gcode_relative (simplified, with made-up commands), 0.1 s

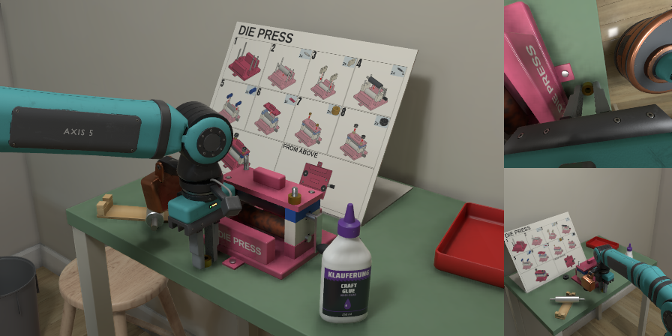R 496 -307 15, 0 0 -100, -97 26 0, 20. Camera -274 -767 578, 82 40 -41, 43 -90 -1

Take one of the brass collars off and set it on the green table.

G91 G1 X-0.5 Y-0.4 Z-0.4 A0.0 B0.0 C0.0 S34.0
